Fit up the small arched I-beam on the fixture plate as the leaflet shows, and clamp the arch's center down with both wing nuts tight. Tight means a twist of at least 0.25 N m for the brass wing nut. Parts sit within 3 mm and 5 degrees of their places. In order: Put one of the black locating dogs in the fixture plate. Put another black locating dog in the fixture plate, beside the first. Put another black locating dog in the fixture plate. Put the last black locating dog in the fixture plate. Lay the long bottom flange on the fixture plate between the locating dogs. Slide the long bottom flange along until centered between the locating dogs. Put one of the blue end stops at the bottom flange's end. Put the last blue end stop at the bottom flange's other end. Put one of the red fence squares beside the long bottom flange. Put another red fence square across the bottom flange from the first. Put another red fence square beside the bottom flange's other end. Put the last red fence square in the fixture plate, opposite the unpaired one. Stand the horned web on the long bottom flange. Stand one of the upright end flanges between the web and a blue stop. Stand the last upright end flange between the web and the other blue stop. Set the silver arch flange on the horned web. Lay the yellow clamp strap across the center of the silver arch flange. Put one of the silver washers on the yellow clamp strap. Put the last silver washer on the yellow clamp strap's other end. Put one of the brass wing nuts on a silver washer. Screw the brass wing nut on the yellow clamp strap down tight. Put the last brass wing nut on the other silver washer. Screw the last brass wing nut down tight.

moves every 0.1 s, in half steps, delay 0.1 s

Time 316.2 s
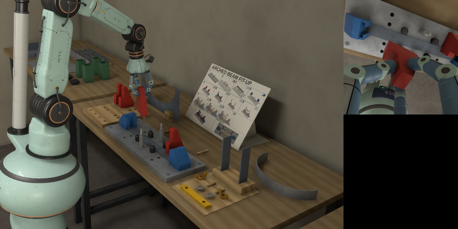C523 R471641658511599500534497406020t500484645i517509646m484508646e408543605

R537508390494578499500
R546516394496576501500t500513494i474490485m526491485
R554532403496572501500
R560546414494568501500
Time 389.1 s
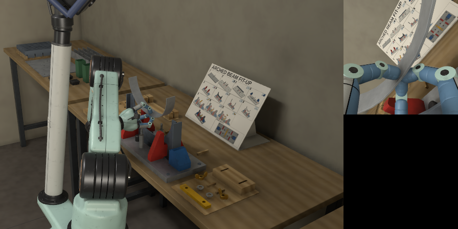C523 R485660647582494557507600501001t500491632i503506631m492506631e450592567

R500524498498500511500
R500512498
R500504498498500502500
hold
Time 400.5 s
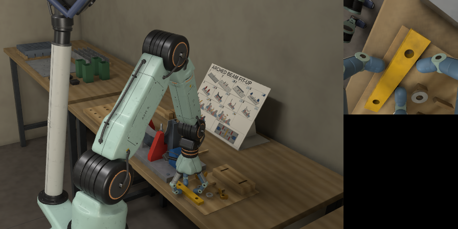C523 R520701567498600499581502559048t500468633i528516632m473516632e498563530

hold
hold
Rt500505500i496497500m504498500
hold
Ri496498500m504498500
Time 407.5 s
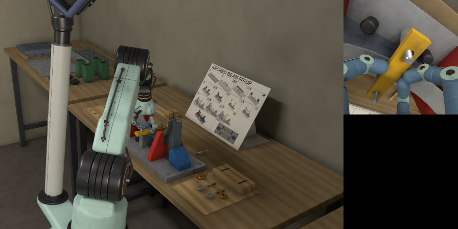C523 R480677646507599511441495580019t500472634i506510630m490510629e472581560

R501440473t500497499i517506502m487505502
R505448450496500501500t500499494i515504502m488503502
R508460421496500503500t500500495i511502501
R510478399496500503500m496501501
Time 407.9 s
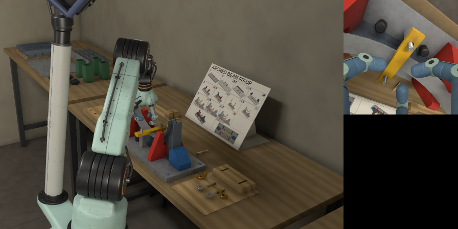C523 R480665641506599510441496580039t500469636i520515632m478515631e472573553

R510494386
R511504380496502501500m499500501
R511510380494502503500i501500500
R515514381492500503500
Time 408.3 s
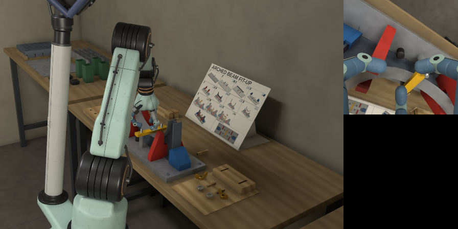C523 R482663617505600508441496581043t500470633i525515632m475515632e474559536

R533518390492500503500
R553524399
R570530414494502501500
R582534424494502501500
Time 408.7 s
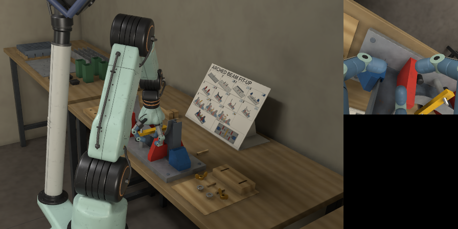C523 R489667592503600505441497581044t500470633i526515632m474515633e476551522

R589536431
R594536436
R597536440496500499500
R599538441
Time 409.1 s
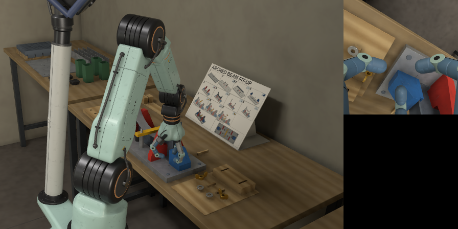C523 R507675577501600503442498581044t500470633i526515632m474515633e483551518

R598542444
R598544446498500500500
R587544454496502501500
R573542464
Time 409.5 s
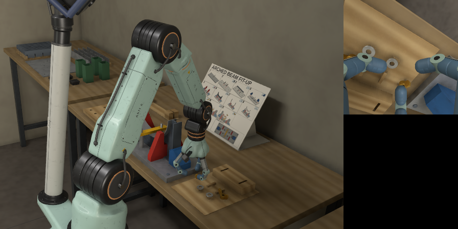C523 R528683564500600502442498581044t500470633i526515632m474515633e493555519

R547536477496500499500
R526528487
R511516494
R504506499
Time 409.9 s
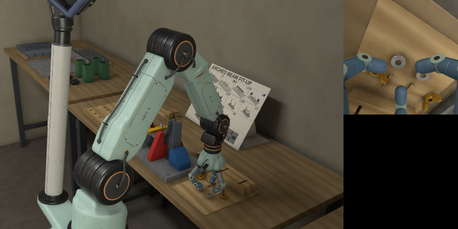C523 R539691558499600499442500582044t500470633i526515632m474515633e502560521

hold
hold
R500508502t500504500i497498500m503498500
R500516502t500505498i495497498m505497498
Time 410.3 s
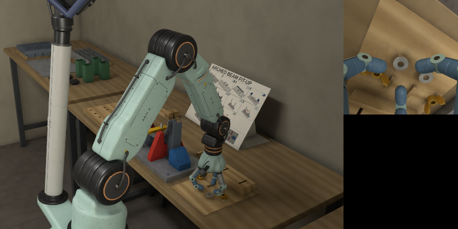C523 R540692558500600499442500582043t500470633i526515632m474515633e502560522

R500524502t500503500i497498500m503498500
R500526502t500504498i494497497m506496497
R500524500t500499501i501500501m500500501
R500520500t500499501i501500501m499501501
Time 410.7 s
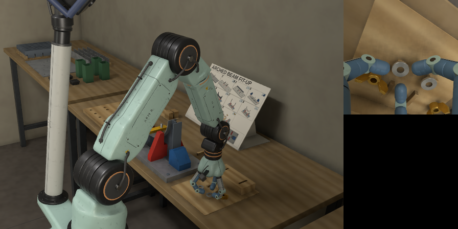C523 R540697558500600499442501582032t500476632i521512631m480511631e504563524

Ri502501502
hold
R500500500
hold
Rt500506500i496498500m504497500
hold
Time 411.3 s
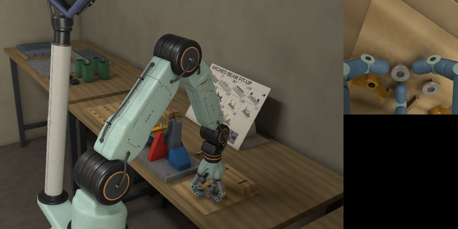C523 R540699558500600499442501582036t500474633i522513633m478513633e506564525

Rt500506500i496498500m504497500
Rt500504500i496497500m504498500
Ri496497500m504498500
Rt500498500i499500500m504498500
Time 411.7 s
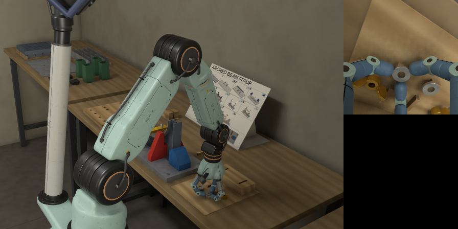C523 R540699558500600499442501582024t500481633i518511633m482510633e506564525

Rt500500499i498499499m501499499
Rt500502498i495497497m504498497
R500500500i496498497m503499497
R500492500t500502499i497499498m502499499
R500482500m502499499
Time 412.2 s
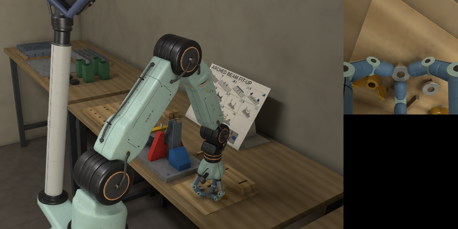C523 R540699558500600499442501582021t500481632i517510632m484508632e506564525

R500476500i498499499
R500476500t500502499i498498499m503499499
R500476500
R500480500
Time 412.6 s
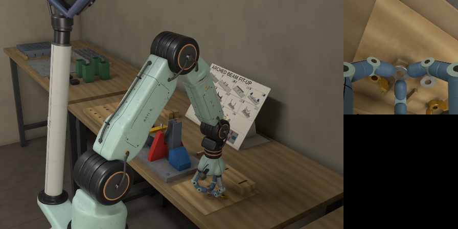C523 R540695558500600499442501582020t500481632i516509632m485508632e503562523

R500488500i498499500
R500496500498500502500
hold
hold
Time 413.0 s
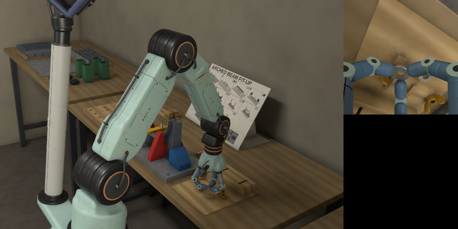C523 R540692558499600499442501582020t500481632i516509632m485509632e502561522

R496496513
R493490528500496498500
R490484545502486498500
R489478561502474498500
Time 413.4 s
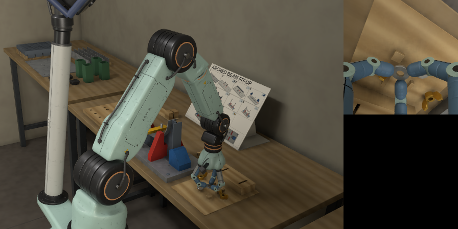C523 R539691561500600498441501581020t500481632i516509632m485509632e502561523

R486476578501460496500
R484476592503446495500
R482472601505434495500
R483468607507428495500i497498498m503498498
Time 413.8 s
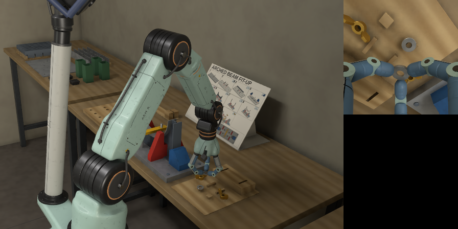C523 R537686577503600500421502561020t500481632i516509632m485509632e498562528

R480466605507428495500t500503498i496498498m503497498
R478464604507428495500
R478462604508430497500
R476460604510432498500
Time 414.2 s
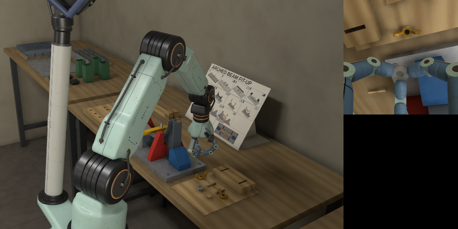C523 R532678600504600506401504511020t500481632i515509632m485508632e495565535

R470458603510436498500m504498497
R465460600508438499500i498498499
R459462599508442501500
R452466594506448501500
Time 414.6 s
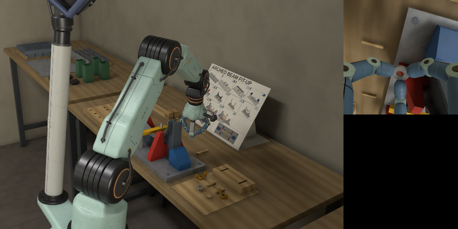C523 R526669623500599513408505462020t500481632i515509632m484508632e493571543

R439474588506454501500
R428484584507460503500i498499499
R418500574505470503500
R414514562504478501500
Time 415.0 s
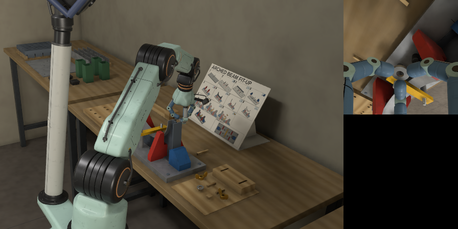C523 R513663643494598516427506432020t500481632i515509632m485508632e490579553

R423530544502486500500
R442542529502494500500t500502499i499499499m503498498
R468540514502498502500
R485532505
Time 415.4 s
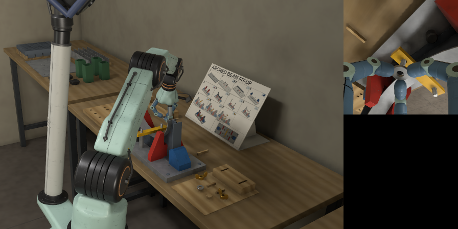C523 R497669653492598516435507424020t500481632i516509632m485508632e483587561

R496518501
hold
hold
hold
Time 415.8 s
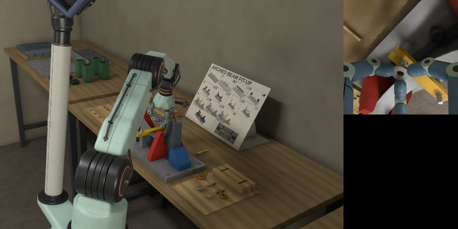C523 R495673654491598517435507424020t500481632i516509632m485508632e483588562

hold
R500510498502500500500
R500520498
R500524498502500498500
R500524500
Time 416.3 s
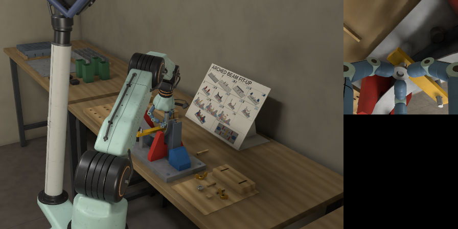C523 R495675654491598518435508424020t500481632i516509632m485508632e483588562

R500516500500500500500
hold
hold
R500498500i500499500m502499498
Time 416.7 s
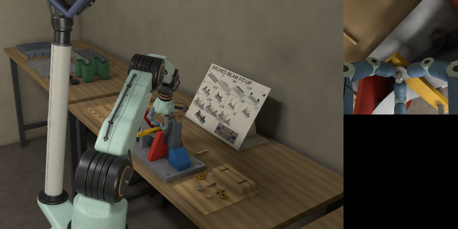C523 R495679654492598518435509424020t500481632i515509632m485508632e483589562

R500494500t500501499i500499500m501500499
R500484500t500499500i501501500m499501500
R502472500t500496500i502502500m497502500
R508458499500508500500t500494500i504503500m495503500
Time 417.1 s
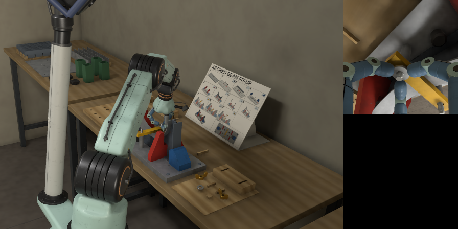C523 R495677654492598518435509424021t500481632i516509632m484509632e483588562

R517450493498516500500t500494500i505503500m494504500
R544444484498518498500
R570446471498520498500
R587456454496522499500i502500500
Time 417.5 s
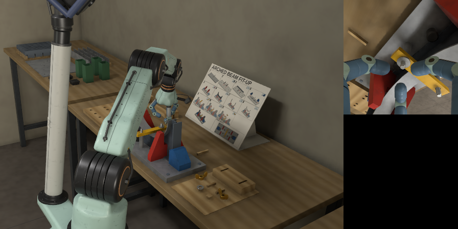C523 R500667652494598518429509430033t500475632i521512632m479512632e484584559

R593470439496522499500
R584490424496528501500
R573508412496534499500
R558524402494538499500i500500501
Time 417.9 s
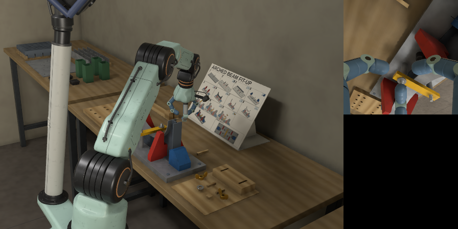C523 R518660639497599517417507445036t500474632i522513632m478513632e491576550

R544534396492542499500
R534540394492546499500
R526544396492546501500
R520548395492544501500
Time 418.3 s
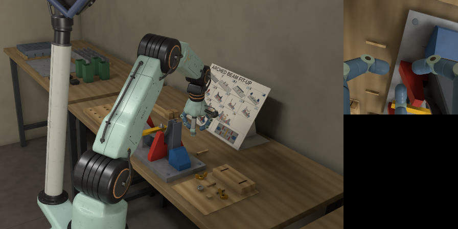C523 R529667617502599513404506473036t500474632i523513633m478513632e493567539

R515550392492546501500
R509548393494546503500
R505550395494548503500
R504550398492552503500
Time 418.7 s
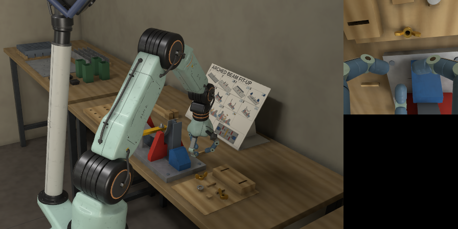C523 R532678593504600507400504507036t500474632i522513633m478513632e495562530

R501548406493554505500
R501542429493552505500
R501534449493550505500
R501524471495540505500
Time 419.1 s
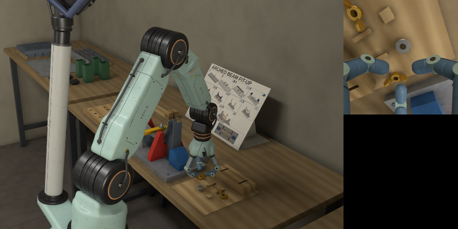C523 R533688573502600502411501545036t500474632i522513633m478513632e497560526

R500514488497528505500
R499506496498514502500
hold
hold
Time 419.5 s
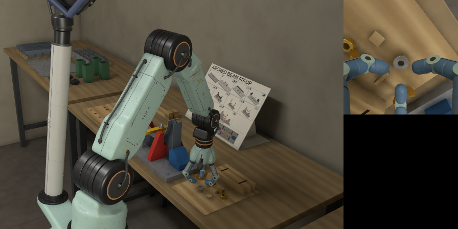C523 R533692569500600499423500564036t500474632i522513633m478513632e499562527

R500508500
R500518500
R500524500
R500528500
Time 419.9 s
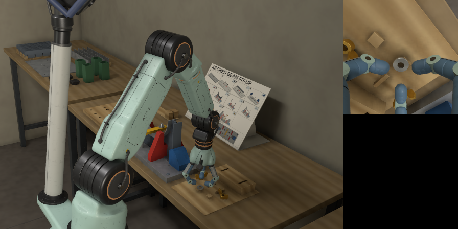C523 R533694569500600499423500564036t500474632i522513633m478513632e500563528

R500526500
R500520500
R500510500
hold
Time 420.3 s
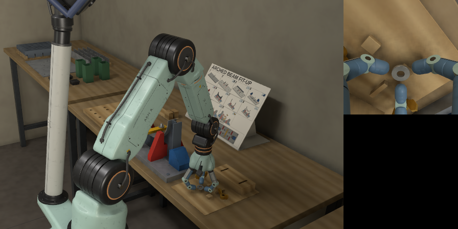C523 R533699569499600499423500564036t500474632i522513633m478513632e502566530

hold
Rt500505501i495498500m504498501
hold
Rt500505500i495498500m504497500
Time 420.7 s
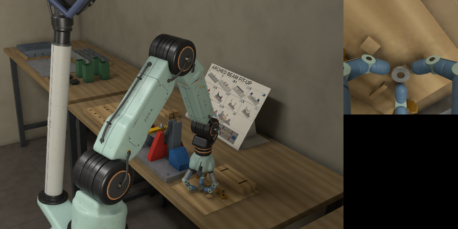C523 R533699569500600499423500564031t500476633i520512633m479512633e502566531

Rt500504500i495497500m505497500
Ri495497500m505497500
Rt500503500i495497500m505497500
Rt500500498i498499498m502499498
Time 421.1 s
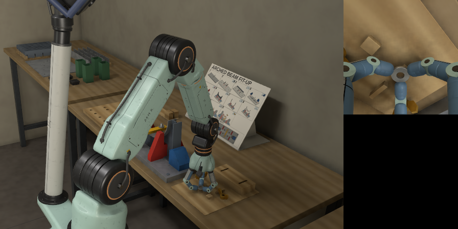C523 R533699569500600499423500564022t500480633i516509634m483509634e502566531

R500502500t500502497i496497496m505498496
R500500500
R500492500
R500482500t500502499
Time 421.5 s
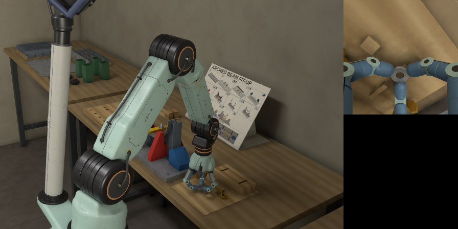C523 R533699569500600499423500564021t500481632i516509633m484509633e502566531

R500476500
R498476500
R500476500t500502500i497499499m503498499
R500480500t500502500
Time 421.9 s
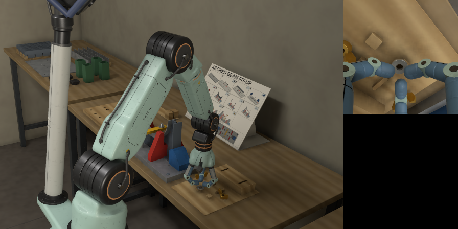C523 R532694569500600499423500564014t500482631i512507630m488507630e500563528

R500488500t500503502i498499503m501499503
Rt500504502m501499503
Rt500504501i498499502m502499502
Rt500505500i496498500m504498500
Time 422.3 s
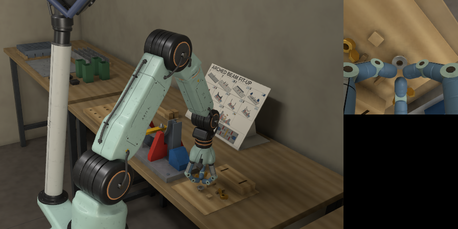C523 R532692569500600499423500564010t500485633i510506632m489506632e499562527

Rt500505500i495497500m505497500
Rt500505500
R500500500500502500500t500490500i510506500m490505500
R500502500500508500500t500481501i518510499m483510499
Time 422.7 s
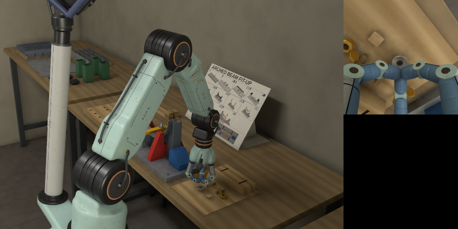C523 R532692569500600499423500564001t500491633i507504634m493504634e499562527

R500504500500512500500
R498504500500516500500i510506500
R498504500500516500500t500497499
R498504500500516500500
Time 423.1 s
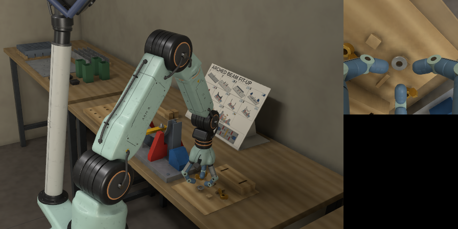C523 R532692569500600499430501572038t500473634i524513633m477513632e499562527

R500504500500516500500
R500502500500516500500
R500502500500514500500
R498502500500510500500
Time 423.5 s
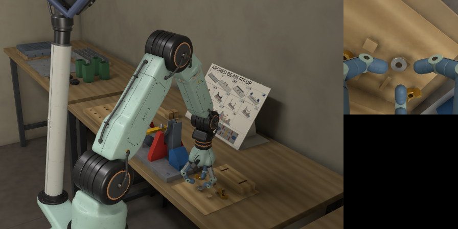C523 R532693569500600499439501579040t500472633i524514633m476514632e500562528

R498506500500506500500
R500510500
R500516500
R500520500
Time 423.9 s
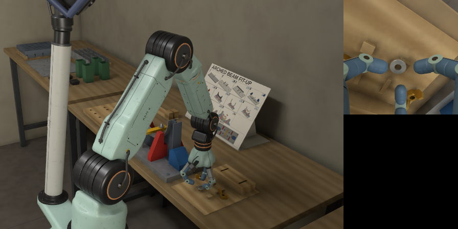C523 R532695569500600499442501582040t500472633i524514633m476514632e500563528

R500520500
R500518500
R500514500
hold
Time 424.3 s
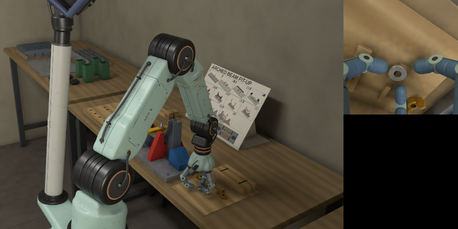C523 R532699569499600499442501582040t500472633i524514633m476514632e502565530

hold
hold
Rt500506500i496497500m504498500
hold
Ri496497500m504498500
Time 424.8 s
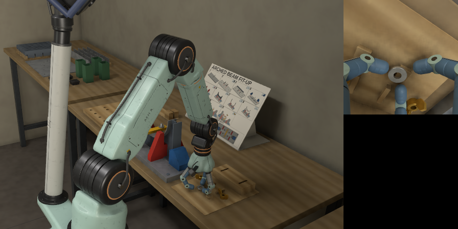C523 R532699569500600499442501582035t500475633i523513633m477513632e502566531

Rt500503500i495498500m504497500
Rt500503500i495498500m504497500
Ri495498500m504498500
Rt500503500i496497500m504498500
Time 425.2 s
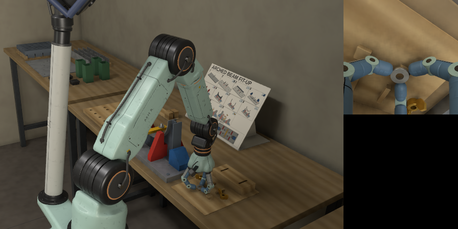C523 R532699569500600499442501582025t500479633i517510633m482510633e502566531

Rt500501500i500499500m501500500
Rt500501498i497498498m503498498
Rt500502497i495497496m505497496
Rm504497497
Rt500503499i495497497m505497498
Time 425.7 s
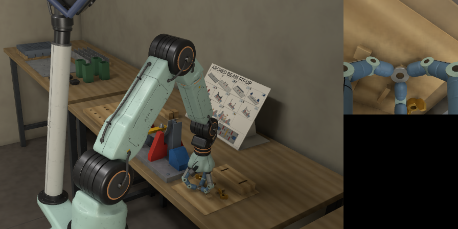C523 R532699569500600499442501582021t500480632i516509632m484509632e502566531

hold
R502500500m504498498
hold
hold
